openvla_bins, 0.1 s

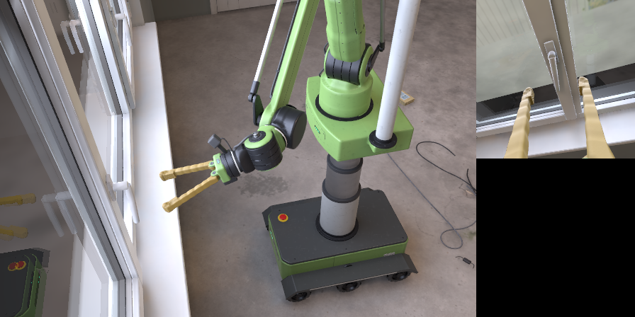R -174 79 1149, -92 38 9, -19 -63 75, 96. Camera 2032, -6 -71 -70

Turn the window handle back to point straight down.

130 127 128 128 128 128 255
